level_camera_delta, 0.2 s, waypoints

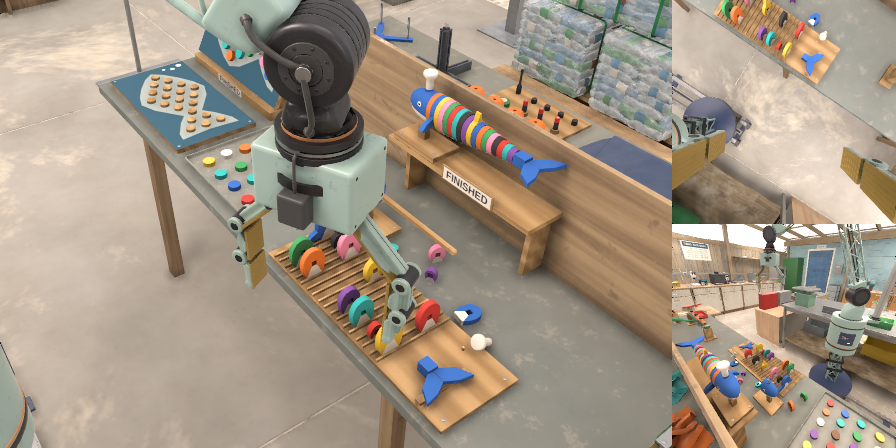R -17 626 604, 0 100 0, 88 0 -48, 176. Base. Camera 1027, 0 63 77, 100 0 0

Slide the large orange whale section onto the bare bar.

R499500500501500500501 B487472522
